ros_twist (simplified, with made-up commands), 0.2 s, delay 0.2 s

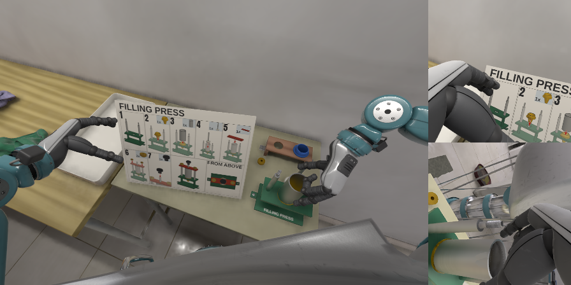R 250 -260 178, 25 43 -87, -87 50 0, 60, tips 15 -5 124, 15 98 126, 6 43 74. L 413 178 257, 20 -73 -65, -97 -22 -5, 96, tips 15 12 123, 21 -106 124, 4 -106 125. Base. Camera 111 -13 623, 56 -10 -82, -18 -98 0

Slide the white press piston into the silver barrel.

right_twist: {linear: {x: 0.023, y: -0.018, z: 0.069}, angular: {x: 0.06, y: -0.01, z: -0.02}}
right_gripper: {position: 0.032}
right_thumb: {thumb_x: 0.001, thumb_y: 0.040, thumb_z: -0.054}
right_index: {index_x: 0.003, index_y: -0.043, index_z: -0.056}
right_middle: {middle_x: 0.000, middle_y: 0.000, middle_z: 0.000}
left_twist: {linear: {x: 0.000, y: 0.000, z: 0.000}, angular: {x: 0.00, y: 0.00, z: 0.00}}
left_gripper: {position: 0.096}
left_thumb: {thumb_x: 0.000, thumb_y: 0.000, thumb_z: 0.000}
left_index: {index_x: 0.000, index_y: 0.000, index_z: 0.000}
left_middle: {middle_x: 0.000, middle_y: 0.000, middle_z: 0.000}
cmd_vel: {linear: {x: 0.000, y: 0.000}, angular: {z: 0.00}}
